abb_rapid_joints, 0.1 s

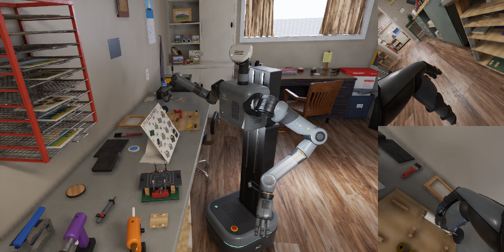R joints -26 52 62 92 64 -83 -13, 248 -765 949, -1 2 -100, 89 -46 -2, 6, tips 17 36 123, 25 59 123, 6 58 125, -14 42 57. L joints -53 37 -9 116 -21 -43 84, 239 435 634, 0 0 -100, -71 -70 0, 96, tips 17 13 122, 29 -106 123, 6 -107 125, -18 -107 121. Torso joints 603. Base. Camera 902 1078 1568, -38 -83 -41, -90 43 -4
T_ROB_R: MoveAbsJ [-26.5,52.4,62.4,91.8,63.8,-83.4,-12.9], vmax, fine, tool0;
T_ROB_R: g_MoveTo 6.1;
T_ROB_R: Set_thumb [17.5,35.9,122.6];
T_ROB_R: Set_index [24.6,58.8,123.4];
T_ROB_R: Set_middle [5.6,58.1,124.7];
T_ROB_R: Set_ring [-13.5,42.4,56.6];
T_ROB_L: MoveAbsJ [-52.6,37.0,-9.4,116.1,-21.0,-42.7,84.1], vmax, fine, tool0;
T_ROB_L: g_MoveTo 96.0;
T_ROB_L: Set_thumb [16.9,12.7,121.9];
T_ROB_L: Set_index [29.1,-106.0,123.5];
T_ROB_L: Set_middle [5.6,-106.9,124.6];
T_ROB_L: Set_ring [-18.0,-107.0,121.0];
Set_torso [603.4];
Set_base [0.0,0.0,0.0];

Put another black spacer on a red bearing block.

T_ROB_R: MoveAbsJ [-23.9,55.0,59.4,97.0,63.6,-86.6,-5.0], vmax, fine, tool0;
T_ROB_R: g_MoveTo 0.0;
T_ROB_R: Set_thumb [18.1,48.1,118.2];
T_ROB_R: Set_index [24.6,54.3,122.3];
T_ROB_R: Set_middle [5.6,49.7,120.7];
T_ROB_R: Set_ring [-13.3,41.7,56.9];
